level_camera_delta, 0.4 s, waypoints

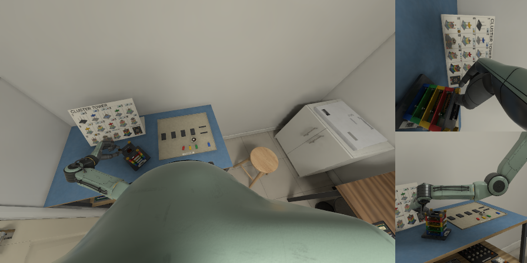R -513 785 350, 57 70 43, -60 0 80, 12, tips 19 34 148, 20 78 150, 8 52 89, -14 48 80. Base. Camera 941, 0 85 53, 100 0 0

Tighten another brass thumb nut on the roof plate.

R501500499500472500501t500499500i499500500m500500499r500500499 B500500500
